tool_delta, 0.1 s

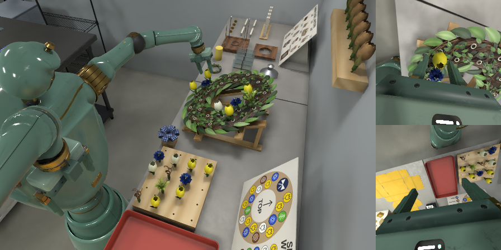R -273 539 286, 0 100 0, 35 0 94, 110. L 88 816 1117, 32 94 -14, 88 -34 -32, 47. Base. Camera 971, -1 75 67, 100 1 0

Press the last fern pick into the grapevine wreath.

R500500500 L496498471500500500500 B500500500
